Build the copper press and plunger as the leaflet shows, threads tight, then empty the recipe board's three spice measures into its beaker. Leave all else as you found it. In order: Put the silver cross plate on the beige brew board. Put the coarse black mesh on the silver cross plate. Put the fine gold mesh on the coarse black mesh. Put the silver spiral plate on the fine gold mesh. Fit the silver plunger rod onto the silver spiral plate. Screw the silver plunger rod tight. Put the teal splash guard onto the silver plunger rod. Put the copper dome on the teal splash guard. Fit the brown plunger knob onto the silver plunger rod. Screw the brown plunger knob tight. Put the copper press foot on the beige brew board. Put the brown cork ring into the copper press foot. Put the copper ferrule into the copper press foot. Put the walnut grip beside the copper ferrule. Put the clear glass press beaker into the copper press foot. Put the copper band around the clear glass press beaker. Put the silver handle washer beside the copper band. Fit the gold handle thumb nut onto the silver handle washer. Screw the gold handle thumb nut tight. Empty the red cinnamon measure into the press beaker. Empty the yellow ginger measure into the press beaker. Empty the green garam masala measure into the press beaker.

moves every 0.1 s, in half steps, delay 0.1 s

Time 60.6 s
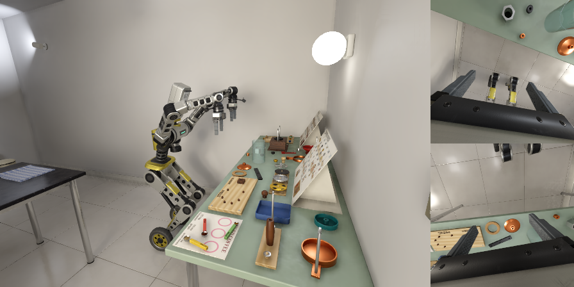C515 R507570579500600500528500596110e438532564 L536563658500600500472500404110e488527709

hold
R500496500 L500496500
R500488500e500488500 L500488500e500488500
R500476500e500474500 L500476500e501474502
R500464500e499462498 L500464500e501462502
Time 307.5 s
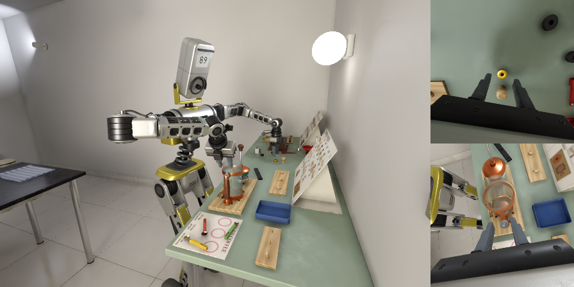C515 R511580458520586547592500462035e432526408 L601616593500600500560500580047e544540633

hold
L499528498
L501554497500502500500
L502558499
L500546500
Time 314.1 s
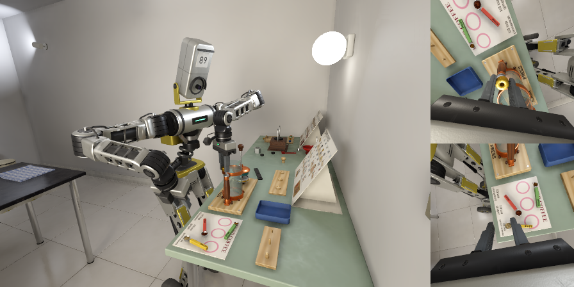C515 R471595410520586547592500462035e397539418 L510585458500600501447500585026e551517516

L500500500
hold
hold
L500502500
L500504500
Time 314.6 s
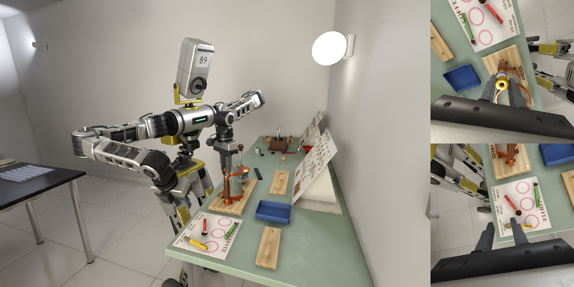C515 R471595410520586547592500462035e397539418 L510585458500600500446500584026e551517516

L500508500
L500510500
L500514500
L500514500
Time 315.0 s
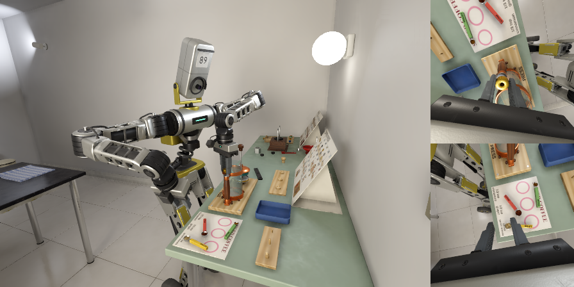C515 R471595410520586547592500462035e397539418 L510587458500600501446500584026e551518515

L500510500
hold
hold
L501502502500548500500
L501502502500596500500
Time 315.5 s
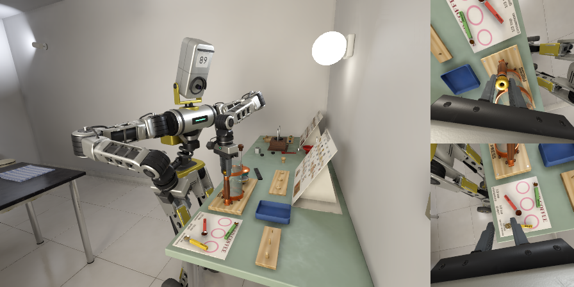C515 R471595410520586547592499462035e397539418 L510588458500600500449500586026e552519515

L500502500500618500500
L500502500500620500500
L502502499500620500500
L502502499500620500500
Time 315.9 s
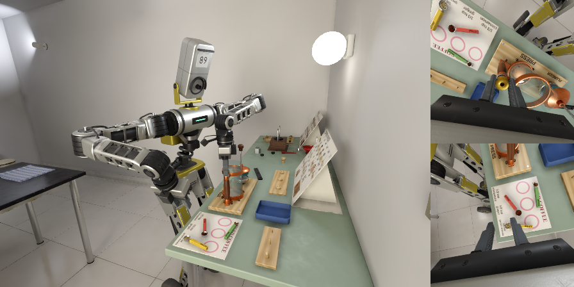C515 R471595410520586547592500462035e397539418 L510588458500600500531500595026e553523515

L499502498500620500500
L499502498500620500500
L499502498500620500500
L499502498500620500500
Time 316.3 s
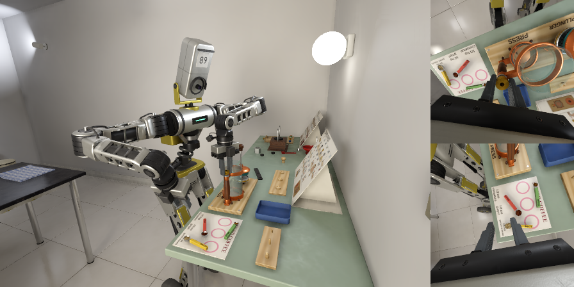C515 R471595410520586547592500462035e397539418 L510588458501600500593499538026e554526515

L499502498500620500500
L499502498501620502500
L499502498501620502500
L497502499500620500500
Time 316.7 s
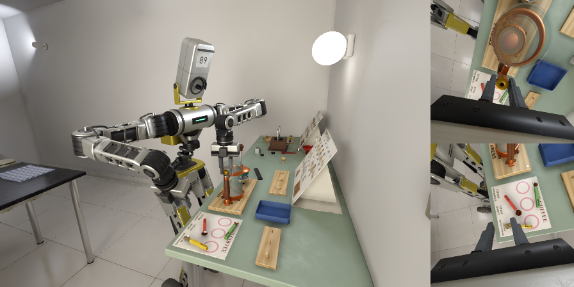C515 R471595410520586547592500462035e397539418 L511588458500600500588500453026e554529515

L497502499500620500500
L497502499501620502500
L497502499501620502500
L498500501501620502500
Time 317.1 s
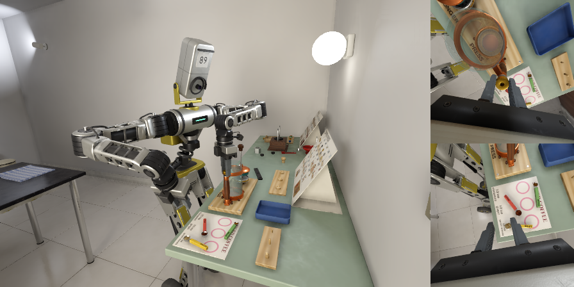C515 R471595410520586547592500462035e397539418 L510588458500600500521500402026e554531515

L498500501501620502500
L498500501501620502500
L498500501500620500500
L498500501500620500500
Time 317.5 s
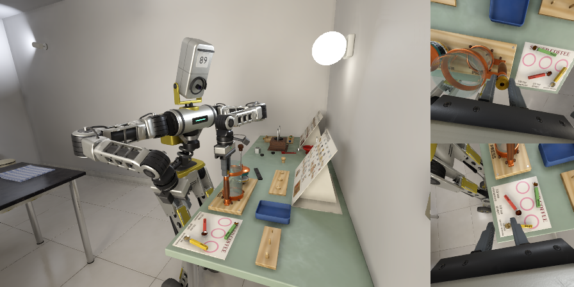C515 R471595410520586547592500462035e397539418 L510588458500600500437500422026e554532515

L499500503502618499500
L499500503502618499500
L501500502502618499500
L501500502502612499500
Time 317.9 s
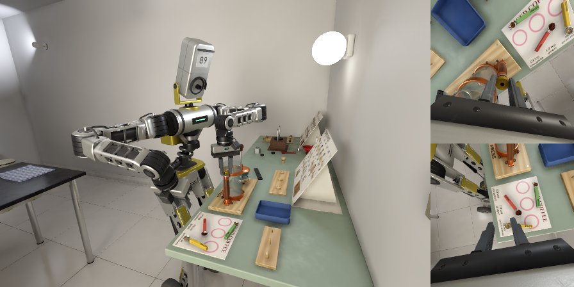C515 R471595410520586547592500462035e397539418 L510588458500600500400500498026e554533515

L501500502502570499500
L501500502500526500500
hold
hold
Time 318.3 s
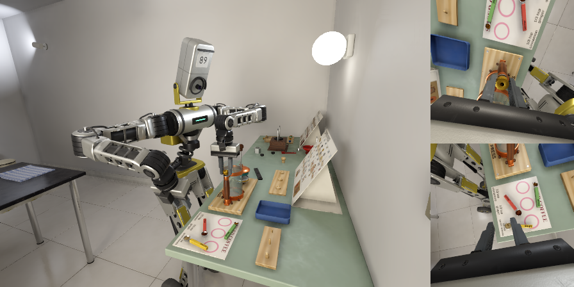C515 R471595410520586547592500462035e397539418 L510589458500600500408500539026e554534515

L501500502502500499510
L501500502502500499509
hold
hold
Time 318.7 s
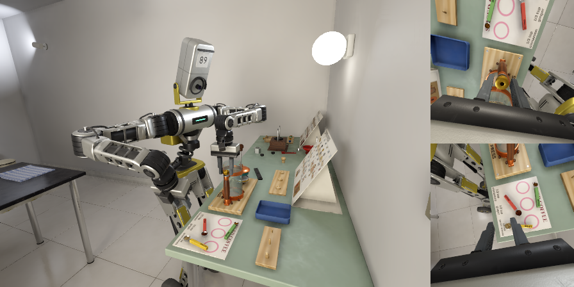C515 R471595410520586547592500462035e397539418 L510589458501600501408500540035e554534515

L500500500500490500500
L500500500500450500500
L500500500500408500500
L500500500500388500500
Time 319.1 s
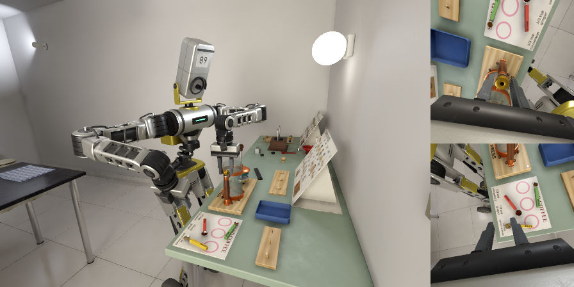C515 R471595410520586547592500462035e397539418 L510589458500600501401500516035e554534515

L500500500499384498500
L500500500499382498500
L500500500498382501500
L500500500498382501500
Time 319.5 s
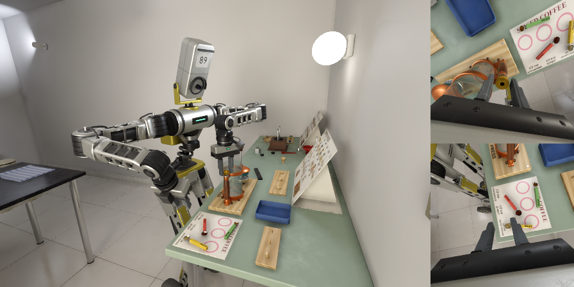C515 R471595410520586547592500462035e397539418 L510589458500600501423501436035e554533515

L499500498500382500500e497488499
L499500498500382500500
L500500500500382500500
L500500500500384500500
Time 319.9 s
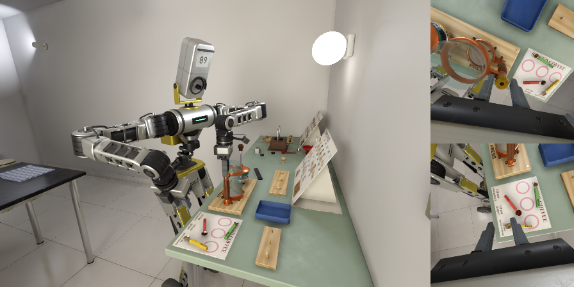C515 R471595410520586547592499462035e397538418 L510589458500600500500500400035e554530515

L500500500500384500500
L500500500499382498500
L502500499499382498500
L500500500500382500500
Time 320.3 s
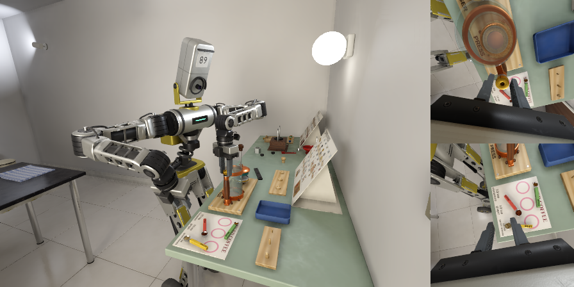C515 R471595410520586547592500462035e397538418 L510589458500600500576500435035e554528515

L500500500500382500500
L500500500500382500500
L500500500499384498500
L500500500499384498500
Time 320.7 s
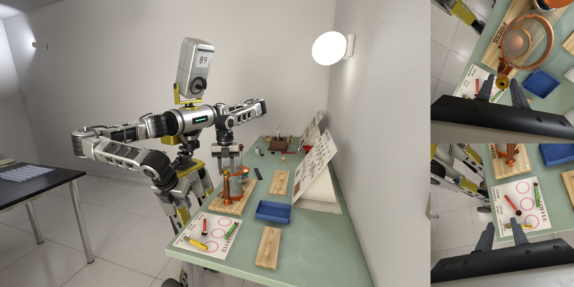C515 R471595410520586547592500462035e397538418 L510589458500600500599500516035e553526515

L500500500498382501500
L500500500498382501500
L501500502500382500500
L500500500500382500500
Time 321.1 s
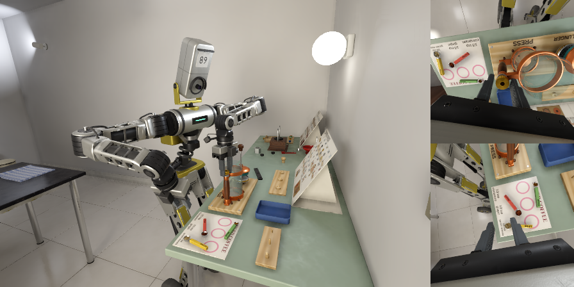C515 R471595410520586547592500462035e397538418 L510589458500600500552500586035e553524515

L500498500500382500500e491476499
L500500500500384500500
L500500500500392500500
L500500500500430500500
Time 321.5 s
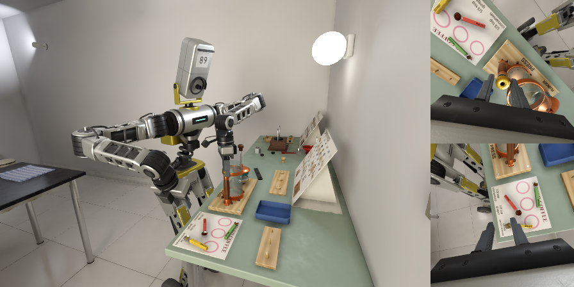C515 R471595410520586547592500462035e397539418 L510589458501600500469500595035e551519515

L500500500500474500465
L500500500500496500500
hold
hold
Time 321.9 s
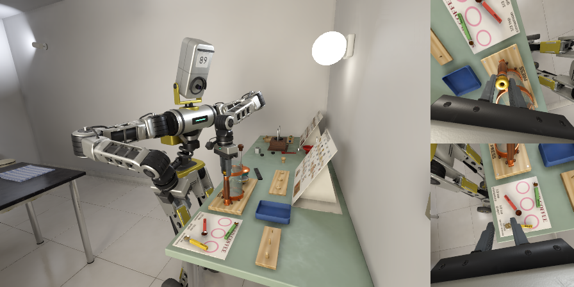C515 R471595410520586547592500462035e397539418 L510589458501600500449500586026e551519515

L500500500500508500500
L500500500500548500500
L500500500500594500500
L500500500500614500500
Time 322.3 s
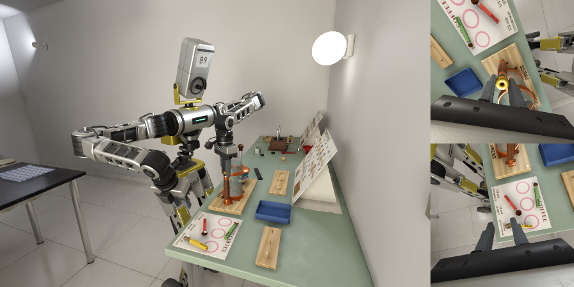C515 R471595410520586547592500462035e397539418 L510589458501600500471500596026e552520515

L500500500502618499500
L500500500502618499500
L500500500500618500500
L500500500500618500500
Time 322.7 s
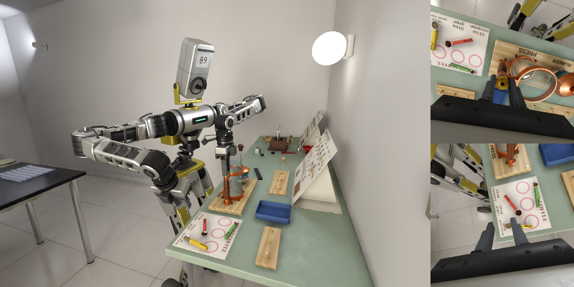C515 R471595410520586547592500462035e397539418 L510589458501600500563500577026e553524515

L500500500502620499500
L500500500502620499500
L500500500500618500500
L499500498500618500500
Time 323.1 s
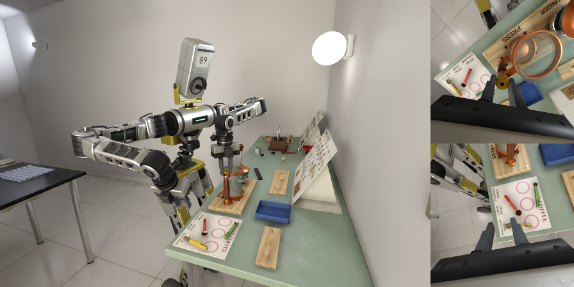C515 R471595410520586547592500462035e397539418 L510589458501600500599500511026e554527515

L499500498500618500500
L500500500500618500500
L500500500500620500500
L500500500502620499500
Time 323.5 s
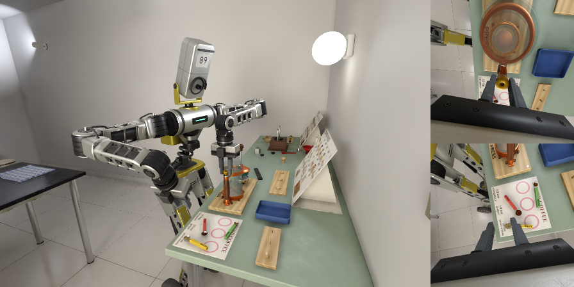C515 R471595410520586547592500462035e397539418 L510589458500600500573500431026e554529515

L500500500502618499500
L500500500500618500500
L500500500501618502500
L500500500503618501500
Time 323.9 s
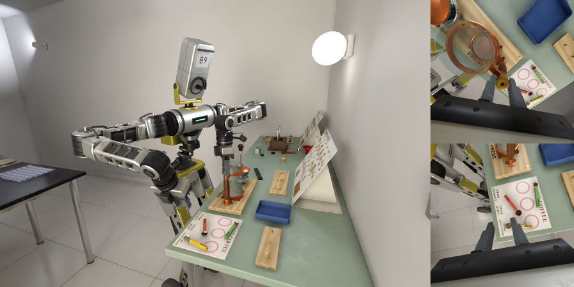C515 R471595410520586547592500462035e397539418 L510589458500600500494500400026e554531515

L498500501502620499500
L500500500500620500500
L500500500500618500500
L500500500500618500500
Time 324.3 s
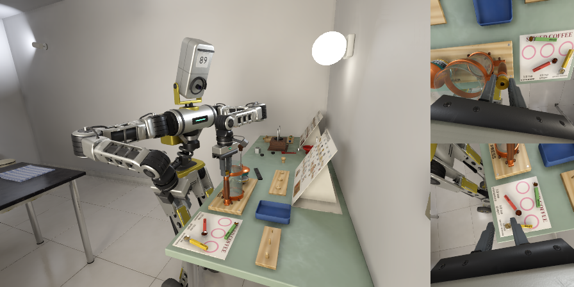C515 R471595410520586547592500462035e397539418 L510589458500600500413500450026e555533515

L500500500502620499500
L500500500502618499500
L500500500500610500500
L500500500500570500500
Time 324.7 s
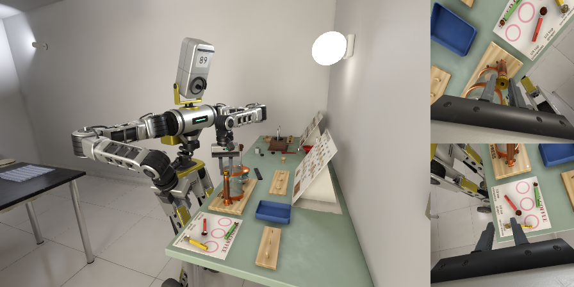C515 R471595410520586547592500462035e397539418 L510589458500600501403500523026e554534515

L500500500500526500500
hold
hold
L500500500500500500510
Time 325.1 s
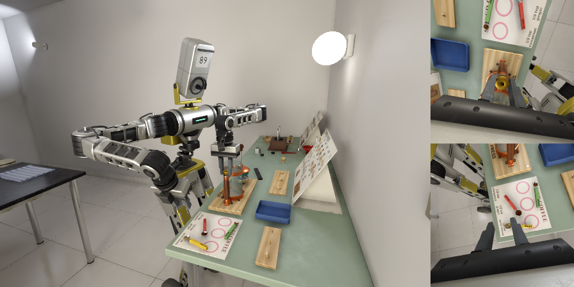C515 R471595410520586547592500462035e397539418 L510589458500600500410500543026e554534515

L500500500500500500509
hold
hold
L500500500500492500500
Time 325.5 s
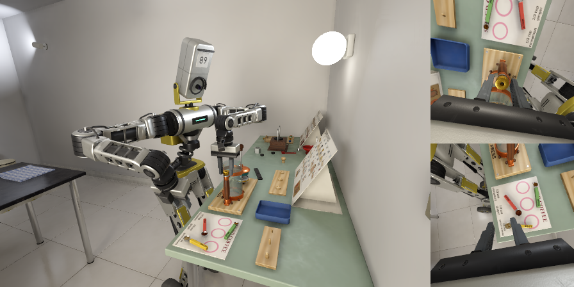C515 R471595410520586547592500462035e397539418 L510589458500600500410500543035e554534515

L500500500500452500500
L500500500500408500500
L500500500500386500500
L500500500500382500500
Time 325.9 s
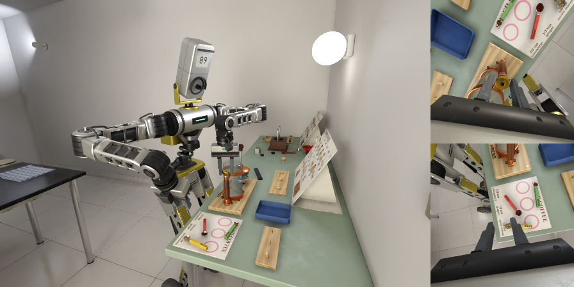C515 R471595410520586547592500462035e397539418 L510589458500600500401500489035e554533515

L500500500500382500500
L500500500500382500500
L500500500500382500500
L500500500500382500500
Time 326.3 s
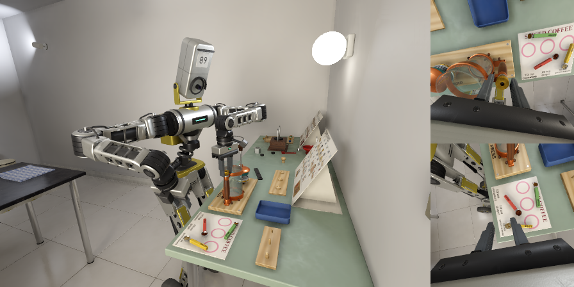C515 R471595410520586547592500462035e397539418 L510589458500600501445501417035e554532515

L500500500500382500500
L500500500499380498500
L500500500499380498500
L500500500500382500500e498482501
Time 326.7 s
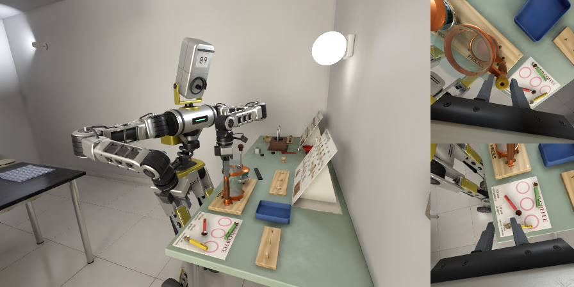C515 R471595410520586547592500462035e397539418 L510589458500600500529500404035e554531515

L500500500498382501500
L499498498498382501500
L500500500500382500500
L502500499500382500500
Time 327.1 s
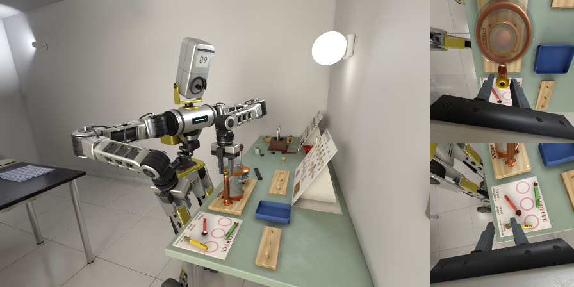C515 R471595410520586547592500462035e397538418 L510589458500600500592500461035e554528515

L500500500500382500500
L500500500500382500500
L500500500500382500500
L500500500499382498500
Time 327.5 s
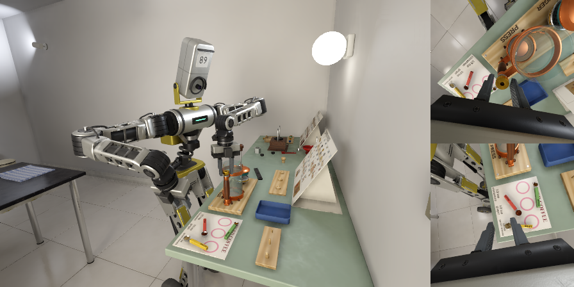C515 R471595410520586547592500462035e397538418 L510589458500600500589500545035e553525515

L501500502500382500500
L500500500500382500500
L500500500500380500500
L500500500500380500500
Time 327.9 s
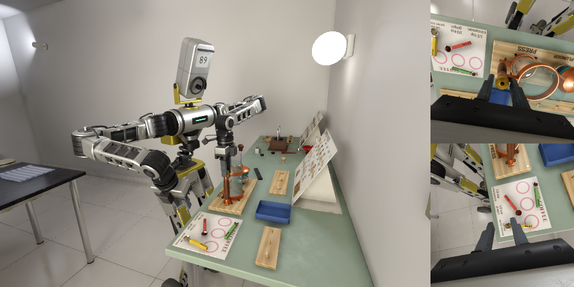C515 R471595410520586547592500462035e397538418 L510589458501600500522500597035e553522515

L501500502500382500500
L500500500500390500500
L498500501500430500500
L500500500500474500465
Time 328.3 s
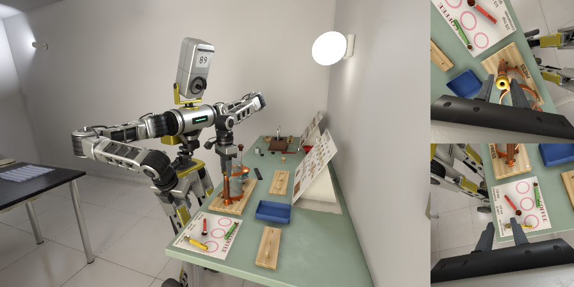C515 R471595410520586547592500462035e397538418 L510589458501600500451500587035e552519515

hold
hold
hold
L500500500500508500500
